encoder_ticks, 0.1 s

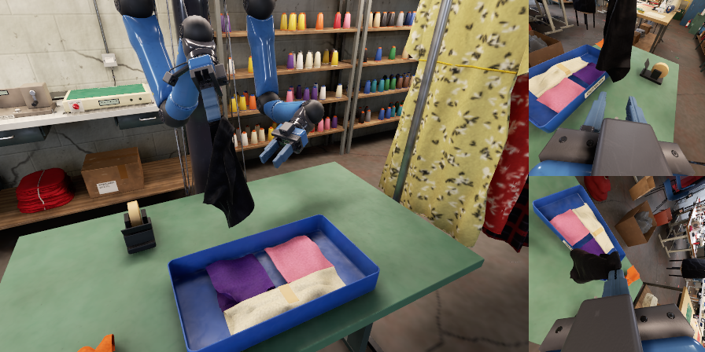R joints -14 25 121 -15 -101 -61, 623 -136 353, 72 -8 -69, 62 -37 69, 2. L joints 0 6 99 59 -76 -65, 557 32 185, 38 -83 -40, -91 -41 0, 38. Torso joints 716. Base. Camera 1226 -292 548, -79 36 -49, 42 91 -1
1884,2331,3422,1874,897,1354,2,2051,2121,3180,2725,1188,1308,38,716,0,0,2048

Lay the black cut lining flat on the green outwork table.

1854,2341,3404,1801,886,1414,3,2009,2086,3221,2681,1274,1366,39,716,0,0,2048
